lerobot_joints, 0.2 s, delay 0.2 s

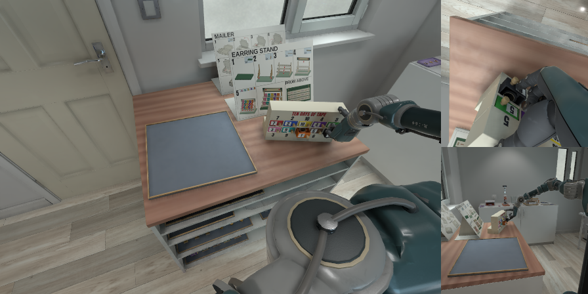R joints 77 131 -106 90 -89 35 15, 123 -772 934, 55 -74 -38, -23 31 -92, 65, tips 15 -9 124, 15 99 126, 7 43 74, -10 40 66, -21 39 59. Torso joints 701. Base. Head -50 48. Camera 99 -63 1421, 43 -51 -74, -77 -64 0
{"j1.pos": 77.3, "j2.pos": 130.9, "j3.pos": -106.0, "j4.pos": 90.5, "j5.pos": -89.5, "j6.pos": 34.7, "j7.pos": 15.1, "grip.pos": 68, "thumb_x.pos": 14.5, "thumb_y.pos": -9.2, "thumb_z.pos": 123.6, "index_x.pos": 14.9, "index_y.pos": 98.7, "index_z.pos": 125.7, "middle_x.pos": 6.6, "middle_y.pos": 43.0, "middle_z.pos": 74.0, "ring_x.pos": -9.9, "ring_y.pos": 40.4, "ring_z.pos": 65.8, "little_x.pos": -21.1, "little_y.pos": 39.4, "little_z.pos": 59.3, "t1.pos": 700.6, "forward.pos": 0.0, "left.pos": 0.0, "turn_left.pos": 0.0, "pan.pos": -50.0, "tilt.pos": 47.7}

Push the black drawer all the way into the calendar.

{"j1.pos": 78.1, "j2.pos": 130.9, "j3.pos": -107.7, "j4.pos": 90.6, "j5.pos": -91.4, "j6.pos": 31.6, "j7.pos": 15.9, "grip.pos": 52, "thumb_x.pos": 13.5, "thumb_y.pos": 12.8, "thumb_z.pos": 126.6, "index_x.pos": 15.2, "index_y.pos": 94.2, "index_z.pos": 126.5, "middle_x.pos": 6.6, "middle_y.pos": 43.1, "middle_z.pos": 73.8, "ring_x.pos": -10.0, "ring_y.pos": 40.8, "ring_z.pos": 65.1, "little_x.pos": -20.8, "little_y.pos": 39.3, "little_z.pos": 59.4, "t1.pos": 700.1, "forward.pos": 0.1, "left.pos": -0.1, "turn_left.pos": 0.0, "pan.pos": -49.9, "tilt.pos": 47.7}
